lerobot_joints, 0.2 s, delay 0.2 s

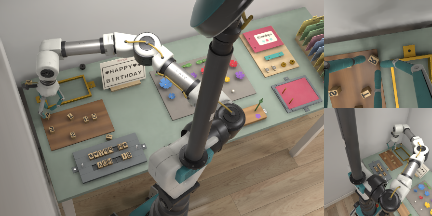R joints 100 -4 -102 56 -78 77 -68, 595 208 57, 3 11 -99, 59 -80 -7, 29, tips 0 -38 200, 11 6 199, -11 6 199. Torso joints 288. Base. Camera -262 499 1572, 34 -39 -86, -61 -79 11
{"j1.pos": 100.2, "j2.pos": -4.1, "j3.pos": -101.7, "j4.pos": 55.8, "j5.pos": -77.5, "j6.pos": 76.7, "j7.pos": -67.9, "grip.pos": 17, "thumb_x.pos": 0.0, "thumb_y.pos": -37.6, "thumb_z.pos": 199.6, "index_x.pos": 11.1, "index_y.pos": 6.1, "index_z.pos": 199.2, "middle_x.pos": -11.2, "middle_y.pos": 6.1, "middle_z.pos": 199.5, "t1.pos": 288.5, "forward.pos": 0.0, "left.pos": 0.0, "turn_left.pos": 0.0}

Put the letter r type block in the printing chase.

{"j1.pos": 100.1, "j2.pos": -4.0, "j3.pos": -101.7, "j4.pos": 55.8, "j5.pos": -77.8, "j6.pos": 75.9, "j7.pos": -67.8, "grip.pos": 17, "thumb_x.pos": 0.0, "thumb_y.pos": -37.8, "thumb_z.pos": 200.4, "index_x.pos": 11.4, "index_y.pos": 6.4, "index_z.pos": 199.3, "middle_x.pos": -11.4, "middle_y.pos": 6.4, "middle_z.pos": 199.6, "t1.pos": 288.5, "forward.pos": -0.1, "left.pos": 0.0, "turn_left.pos": 0.0}
